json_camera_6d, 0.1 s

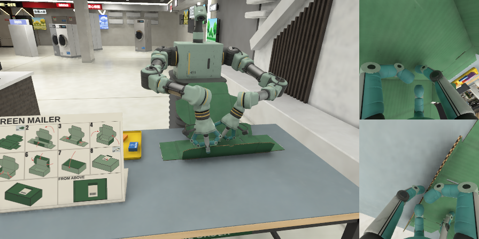R 120 134 960, 18 94 28, 2 -29 96, 13, tips 0 5 144, 16 9 108, -17 10 108. L 194 106 1137, -48 83 29, -20 21 -96, 11, tips 0 -2 146, 16 -9 108, -17 -10 108. Base. Camera 553, 2 -92 -39
{"right": {"position": [0.120, 0.134, 0.960], "rotation": [-0.984, 0.163, 0.073, 0.023, -0.290, 0.957], "gripper": 0.013, "thumb": [0.000, 0.005, 0.144], "index": [0.016, 0.009, 0.108], "middle": [-0.017, 0.010, 0.108]}, "left": {"position": [0.194, 0.106, 1.137], "rotation": [0.853, 0.517, -0.067, -0.204, 0.213, -0.956], "gripper": 0.011, "thumb": [0.000, -0.002, 0.146], "index": [0.016, -0.009, 0.108], "middle": [-0.017, -0.010, 0.108]}, "base": [0.000, 0.000, 0.000]}

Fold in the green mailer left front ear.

{"right": {"position": [0.069, 0.140, 0.942], "rotation": [-0.960, 0.266, 0.086, 0.008, -0.283, 0.959], "gripper": 0.009, "thumb": [0.000, 0.001, 0.146], "index": [0.016, 0.009, 0.108], "middle": [-0.016, 0.010, 0.108]}, "left": {"position": [0.194, 0.118, 1.144], "rotation": [0.858, 0.510, -0.069, -0.208, 0.220, -0.953], "gripper": 0.019, "thumb": [0.000, 0.015, 0.153], "index": [0.017, -0.009, 0.109], "middle": [-0.017, -0.010, 0.108]}, "base": [0.000, 0.000, 0.000]}
